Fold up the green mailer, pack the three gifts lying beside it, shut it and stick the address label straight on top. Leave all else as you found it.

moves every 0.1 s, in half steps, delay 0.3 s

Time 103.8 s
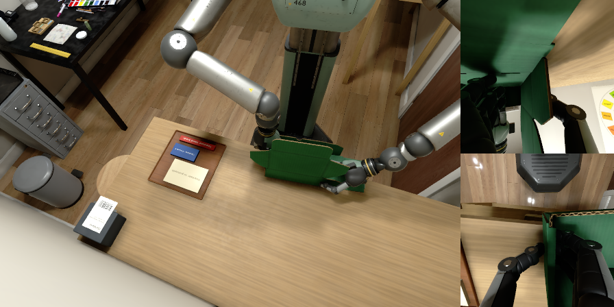C562 R513729371500600501598500478005t500505641i523528646m500528646r477527646e453626397 L561730336416554490502485401047t500503638i523429640m500438647r477438647e668637372

R498498501t500514491m500492498
Ri500491498
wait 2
R496504499499500502500
R495508497
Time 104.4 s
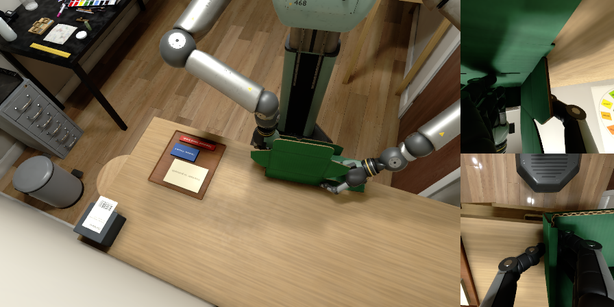C562 R513729371500600500598500478004t500506641i523528646m500528646r477528646e453626397 L561730336416554490502485401047t500503638i523429640m500438647r477438647e668638372

R496510499
R496512501
hold
Rt500512492r500492498
hold
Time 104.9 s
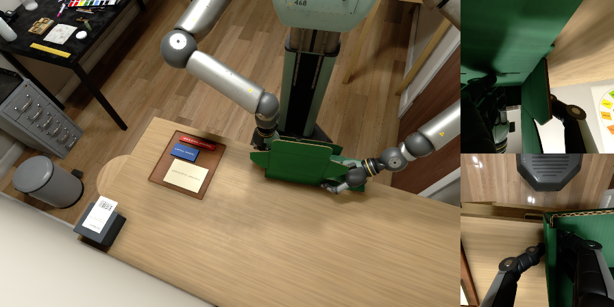C562 R513730371500600500598500478004t500506641i523528646m500528646r477528646e453626397 L561730336416554490502485401047t500503638i523429640m500438647r477438647e668638372

hold
Rt500492498i500506500m500506500r500506500
Ri500508500m500509500r500509500
Ri500510500m500510500r500510501
R501502502i500506500m500506500
